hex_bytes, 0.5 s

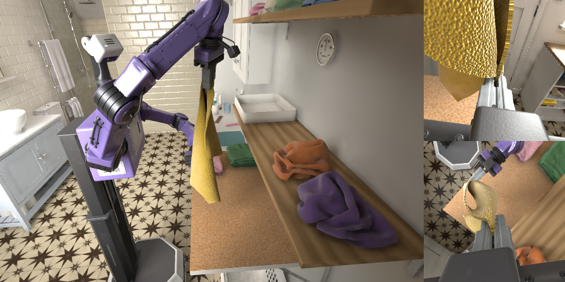R -17 171 712, -8 96 26, 53 -18 83, 7. L -94 548 734, -2 20 -98, -100 0 2, 4. Base. Camera 1647, -2 47 88, 100 3 0

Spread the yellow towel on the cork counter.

7FE7FE7FA800800800F4A80580080D800800800F55800800800
